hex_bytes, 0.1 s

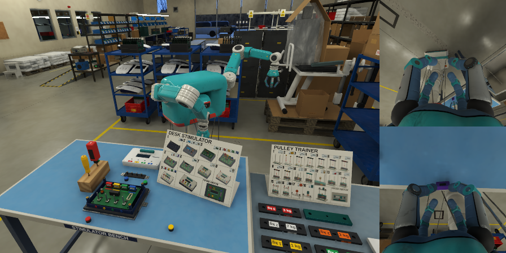R 69 743 1167, -1 100 1, -58 -1 82, 34, tips 0 -24 123, 23 0 123, 0 24 123, -24 0 123. L 627 476 1602, 0 100 -2, 95 -1 -31, 32, tips 0 23 123, 23 0 123, 0 -23 123, -23 0 123. Base. Camera 800, -1 45 89, 100 2 0

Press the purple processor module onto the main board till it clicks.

7FA8048868017FF7F0BBB800800800800800800800800800800800800800800800800800800BDF800800800800800800800800800800800800800800800
